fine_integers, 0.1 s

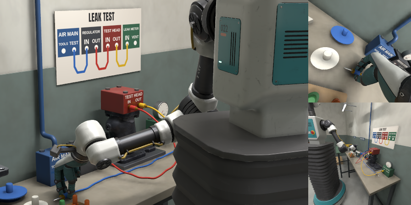R 310 -497 815, 0 0 -100, 38 -93 0, 14, tips 15 31 125, 24 59 126, 6 60 126, -10 40 66, -21 39 59. Base. Camera 565 889 1411, -35 -91 -22, -94 35 1
31029,-49737,81538,-30821,-6015,-25,1358,1468,3065,12517,2359,5863,12584,629,5982,12560,-985,3994,6610,-2145,3911,5914,0,0,0

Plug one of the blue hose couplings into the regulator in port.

30990,-49824,81349,-30844,-5994,-4,0,1517,3955,12372,2351,5403,12570,628,5601,12550,-987,4000,6619,-2059,3910,5881,4,-4,0
